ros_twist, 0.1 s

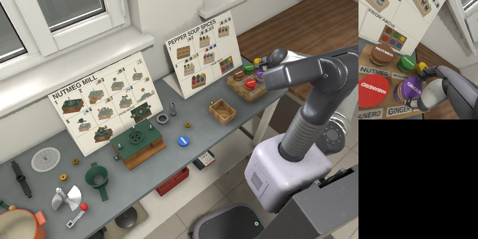R 573 -363 110, -1 0 -100, 91 -42 -1, 44, tips 13 12 105, 21 67 105, 5 68 105, -9 36 47. Base. Camera -162 418 1019, 55 -25 -79, -41 -91 0

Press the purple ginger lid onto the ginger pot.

twist: {linear: {x: 0.000, y: 0.000, z: 0.000}, angular: {x: 0.00, y: 0.00, z: 0.00}}
gripper: {position: 0.029}
thumb: {thumb_x: 0.000, thumb_y: 0.000, thumb_z: 0.000}
index: {index_x: 0.000, index_y: 0.000, index_z: 0.000}
middle: {middle_x: 0.000, middle_y: 0.000, middle_z: 0.000}
ring: {ring_x: 0.000, ring_y: 0.000, ring_z: 0.000}
cmd_vel: {linear: {x: 0.000, y: 0.000}, angular: {z: 0.00}}
